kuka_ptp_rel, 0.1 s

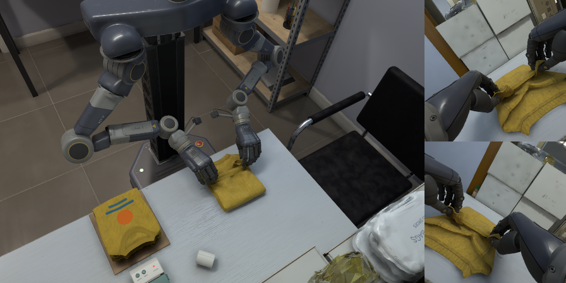R joints 68 48 -143 120 -46 -63 100, 397 -65 41, 51 22 -83, 83 11 54, 0, tips 16 43 122, 21 59 126, 4 56 125, -12 52 121, -28 54 109. L joints 90 42 -146 120 -46 -44 85, 401 73 39, 50 -24 -83, -83 16 -54, 0, tips 17 -44 122, 22 -59 125, 4 -57 125, -13 -53 121, -28 -55 109. Torso joints 504. Base. Camera 875 -442 1070, -48 36 -80, 52 85 7

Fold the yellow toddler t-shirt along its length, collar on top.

R: PTP_REL {A1 -2.99, A2 1.25, A3 -1.01, A4 -0.54, A5 -1.02, A6 -2.99, A7 3.38}
L: PTP_REL {A1 -6.46, A2 3.29, A3 -0.23, A4 -0.53, A5 -2.37, A6 -4.89, A7 6.99}
SET_torso({t1 0.9})
